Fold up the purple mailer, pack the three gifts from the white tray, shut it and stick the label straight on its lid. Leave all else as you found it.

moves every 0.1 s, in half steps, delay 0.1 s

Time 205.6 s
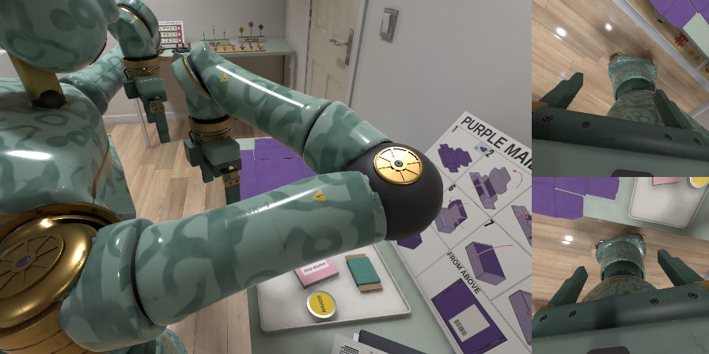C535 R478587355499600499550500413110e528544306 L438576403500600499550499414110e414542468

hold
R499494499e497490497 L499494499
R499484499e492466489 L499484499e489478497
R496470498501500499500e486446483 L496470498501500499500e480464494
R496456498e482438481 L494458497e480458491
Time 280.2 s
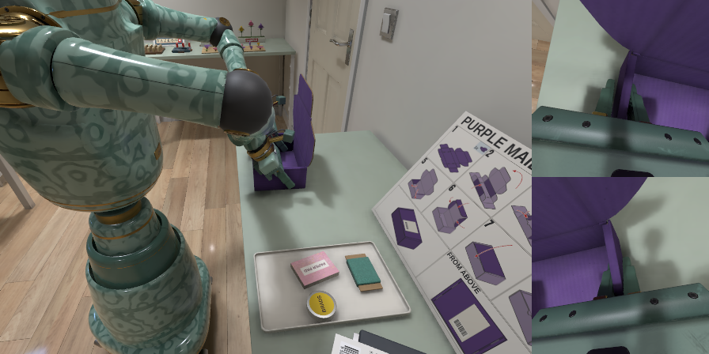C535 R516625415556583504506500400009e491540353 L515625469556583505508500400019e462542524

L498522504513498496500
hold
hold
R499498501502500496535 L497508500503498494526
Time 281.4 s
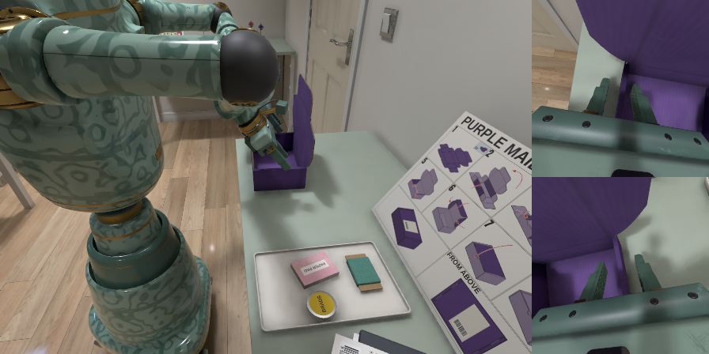C535 R512603410557582504507500400044e492523342 L510603472556583508500509400034e458528531

R478494408495490518530 L480468525507536510500
R485502403495488521500 L482468525504536510500
R498504402494488523500 L485466522504536510500
R513504404494488523500 L487462521505536509500
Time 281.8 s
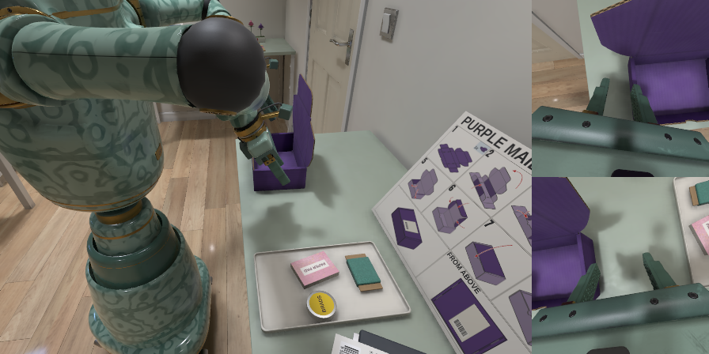C535 R508601389545589505515499401074e485520319 L505596477550586496472512405034e447522540

R527504404494490523500 L491460520507536510500
R533504407494490523500e457486438 L495458518505536511500
R537502409494488523500e464488454 L500458514504536510500
R534504409492488521500e468496461 L503458511505536509500
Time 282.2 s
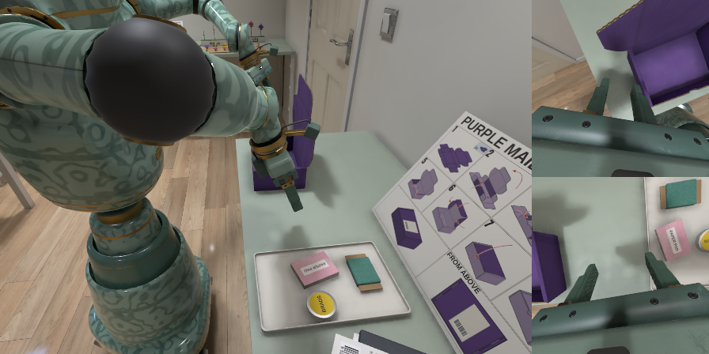C535 R514602369528596505524498403074e475517304 L504587481541590486446512417034e439516544

R533512410492488521500e477504473 L507456510505536509500
R527532416494488523500e488516484 L513458507507536510500
R519548427495488521500e500524497 L520462506507538510500
R512548447494488520500 L528468501504538510500
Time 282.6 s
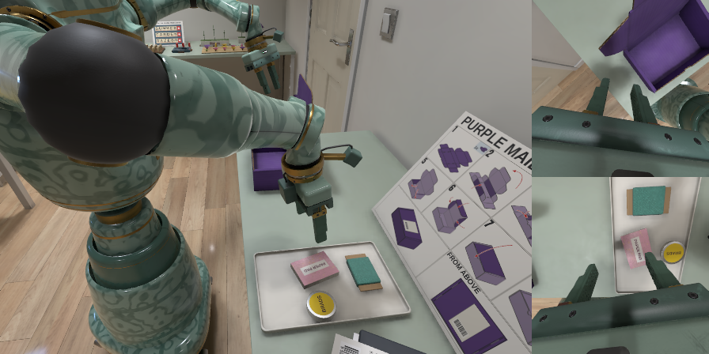C535 R520605352513599503531499405074e472519300 L505579483532593480427511433034e439513543

R506534466494488520500 L534474498504536510500
R500518486 L538484497505536509500
R500506497497498503500 L541490494505536509500
L541492491505536509500
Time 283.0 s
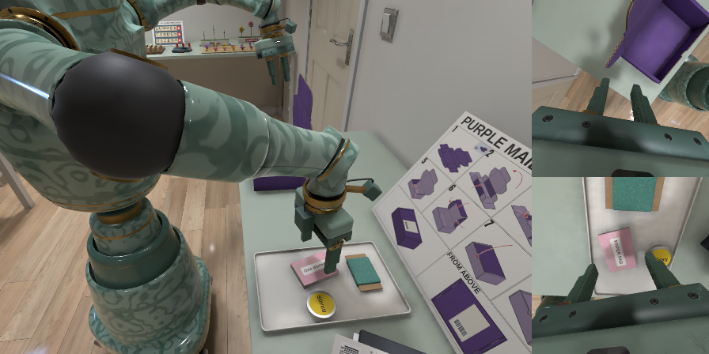C535 R522613344500600501539501408074e474523302 L513573483518595476410506456034e446510538

R497498500500500500500 L541494491505536509500
L533494494505536509500
R500500500 L521496496505532509500
L511498497504520504500
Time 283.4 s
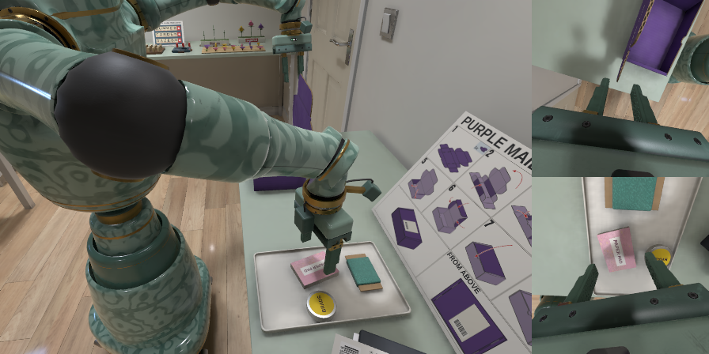C535 R522613344500600501539501408074e474523302 L522572481502597477401499487034e460510528

hold
L497500500500500500500
hold
L499500501
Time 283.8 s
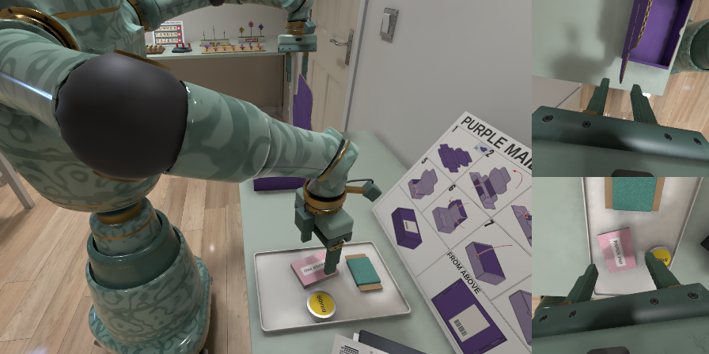C535 R522613344500600501539501408074e474523303 L523572481500597477400498493034e460510527

hold
R497498500
L497500503
hold
hold
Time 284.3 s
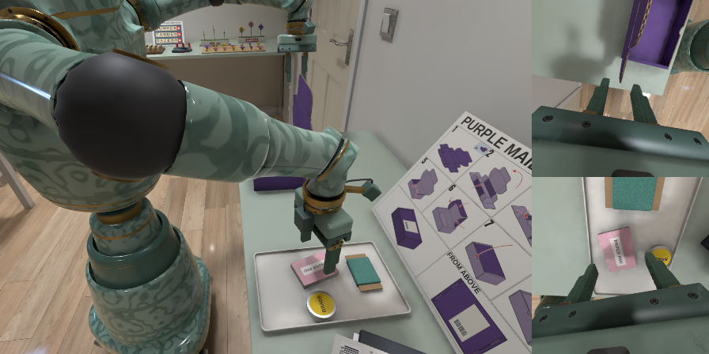C535 R522613344500600501539501408074e474523302 L523572481500597477400498492034e460511527

L500498500
hold
R499512501
R497532506
R497548508
R498552504
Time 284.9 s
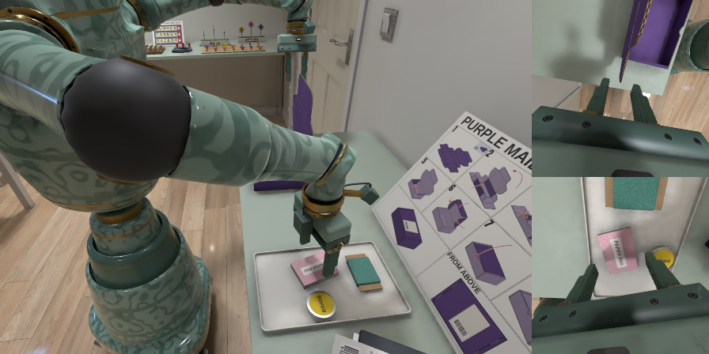C535 R522617345500600501539501408074e475525303 L523572481500597477400498492034e460511527

R500540500
R500522500
hold
hold
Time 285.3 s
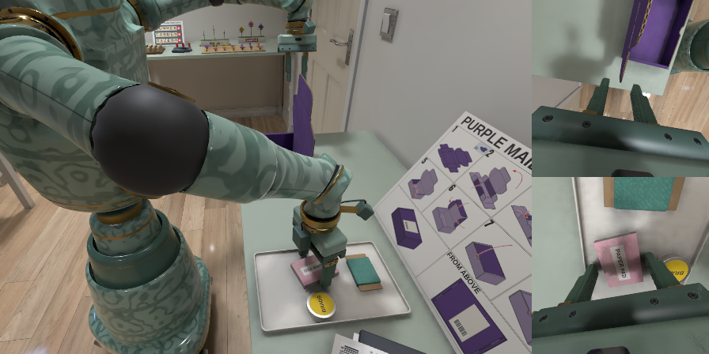C535 R521626345500600501539501408074e476530306 L523572481500597477400498492034e460511527

hold
R499500499500500500480
hold
hold
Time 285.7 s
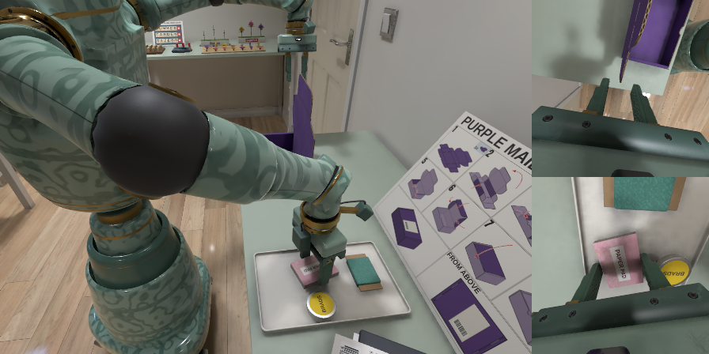C535 R521626345500600501539501408057e476530306 L523572481500597477400498492034e460511527

hold
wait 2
R500472500
R499442501
R497418503
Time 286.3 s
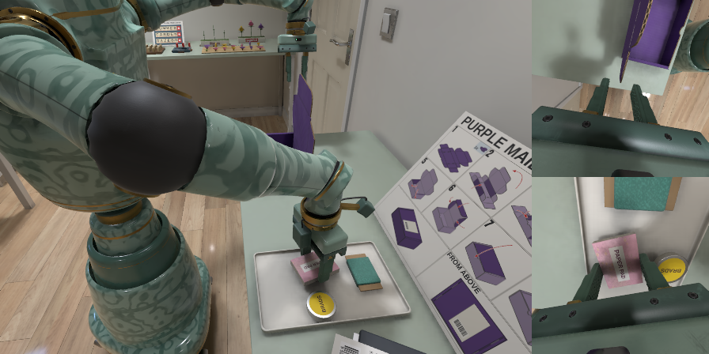C535 R522620345500600501539500408057e475527304 L523572481500597477400498492034e460511527

R494406508500502500500e488446487
R487418535500506500500
R476442565500508500500
R468468586500510500500
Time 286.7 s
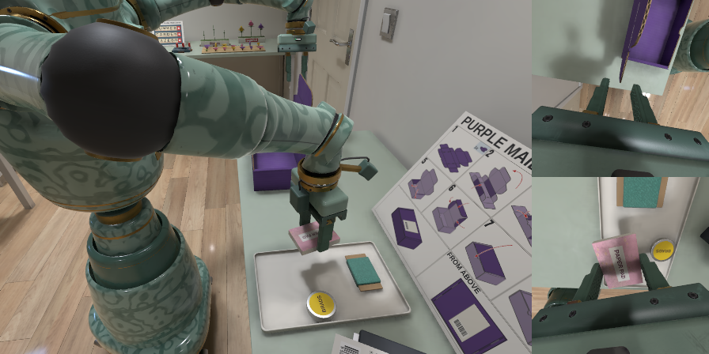C535 R519604350501600500536500407057e474518303 L523572481500597477400498492034e460511527

R464488595501510501500
R463498600501510501500
R463500600500510500500
R465498600500508500500
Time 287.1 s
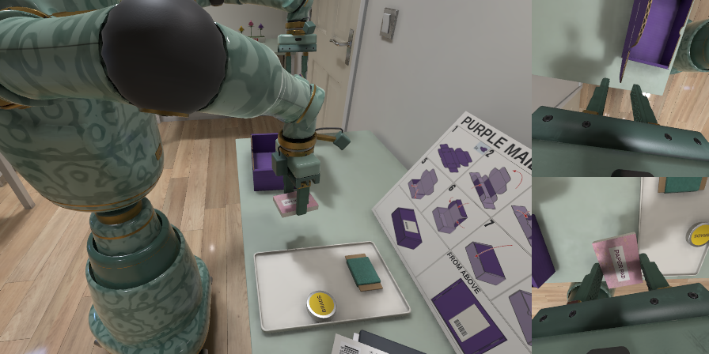C535 R511602374500600500528500404057e482514316 L523572481500597477400498492034e460511527

R468498600501508501500
R479498600501510501500e532488588
R491496603503510500500
R498494605501510499500
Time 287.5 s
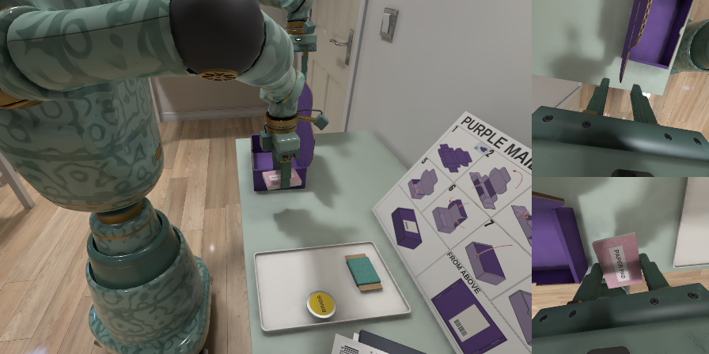C535 R507601393500600500522500402057e488512330 L523572481500597477400498492034e460510527

R501496605501510499500
R503496605503508500500
R502496603503508500500
R502496603501510499500
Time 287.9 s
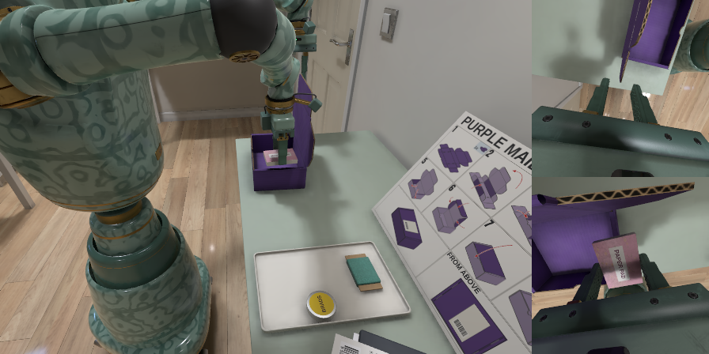C535 R507601416500600500515500401057e492512351 L523572481500597477400498492034e460510527

R505496603500510500500
R505494603501508499500
R504500599501508499500
R504526585
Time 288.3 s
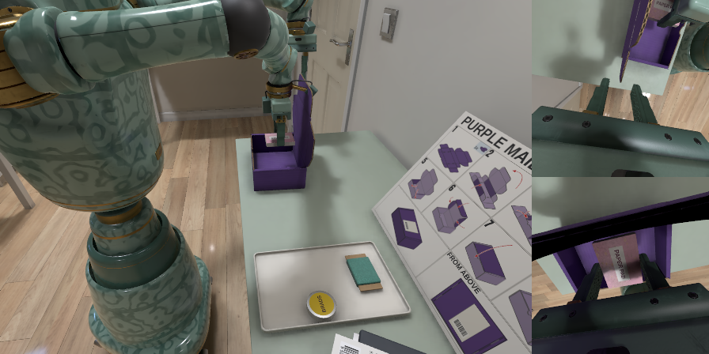C535 R508600442500600500506500400057e489518378 L523572481500597477400498492034e460510527

R503554567
R503580535e479580542
R505594509
R503580497
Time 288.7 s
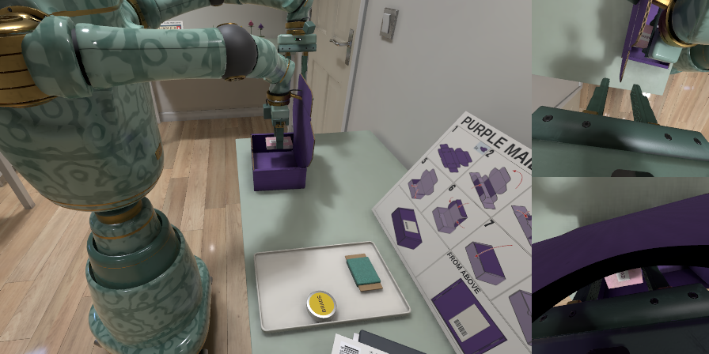C535 R508617452499600500506500400057e484534389 L523572481500597477400498492034e460510527

R503556494
R502536496e493534498
R500522497e494528497
R502510496e499514499
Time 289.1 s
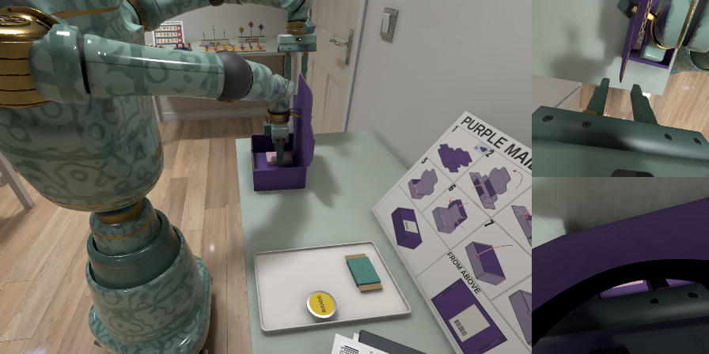C535 R508625451500600500506500400057e482541390 L523572481500597477400498492034e460510527

R501502499
hold
hold
R499500499500500500513
hold
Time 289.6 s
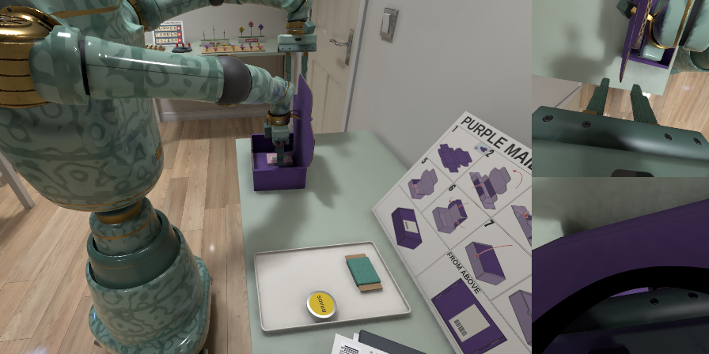C535 R509626451500600500506500400057e481543390 L523572481500597477400498492034e460510527

hold
hold
R500494500
R500466500
